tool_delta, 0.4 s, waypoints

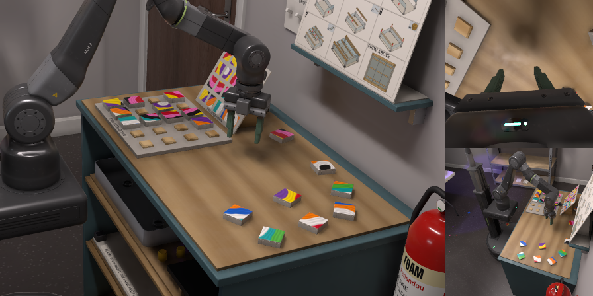R 117 818 1705, -1 100 0, 95 1 -33, 64. Base. Camera 905, 3 45 89, 100 -7 0

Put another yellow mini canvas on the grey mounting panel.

R391622511499500534500
